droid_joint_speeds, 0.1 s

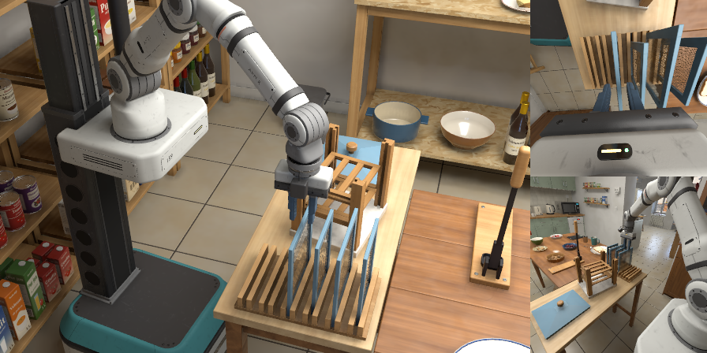R joints 23 39 82 0 58 -120, 627 -245 232, 0 0 -100, 99 11 0, 29. Torso joints 538. Camera 1003 -1265 1122, -33 74 -59, 91 41 0

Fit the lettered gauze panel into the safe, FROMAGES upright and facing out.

[-0.01, 0.11, 0.10, 0.00, -0.21, 0.01, 0.74, -0.001]
